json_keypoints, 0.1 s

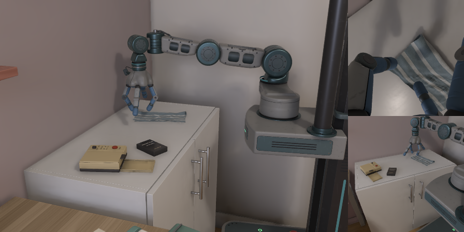R 607 -82 51, 0 0 -100, -99 -12 0, 49, tips 0 -34 158, 124 0 138, 0 33 157, -124 0 138. Camera 196 1298 506, 18 -93 -33, -98 -19 -1
{"arm": {"points": [607.2, -82.0, 171.5, 640.8, -78.1, 51.3, 572.6, -86.1, 51.6], "thumb": [0.0, -34.3, 157.7], "index": [123.9, 0.0, 138.2], "middle": [0.0, 33.4, 157.1], "ring": [-123.7, 0.0, 138.1]}}

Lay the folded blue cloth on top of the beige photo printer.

{"arm": {"points": [607.2, -83.3, 172.2, 641.4, -79.2, 52.2, 572.7, -87.6, 52.3], "thumb": [0.0, -34.2, 157.6], "index": [124.4, 0.0, 138.4], "middle": [0.0, 33.8, 157.2], "ring": [-123.8, 0.0, 138.1]}}
